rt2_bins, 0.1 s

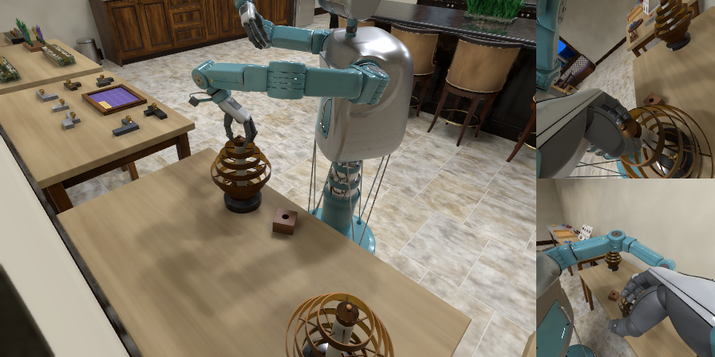R 371 -20 1254, -54 20 -82, 34 94 0, 46, tips 15 16 125, 21 77 126, 4 77 126. L 464 257 1021, -1 0 -100, 91 -42 0, 33, tips 16 -21 124, 22 -70 126, 4 -69 125. Base. Camera 429 1140 1542, -5 -79 -61, -100 6 1

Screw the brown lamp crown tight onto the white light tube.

0 128 128 128 128 128 128 131 128 128 128 128 128 128 128 128 128 128 127 128 128 128 131 162 128 128 128 128 128 128 128 127 128 128 128 128
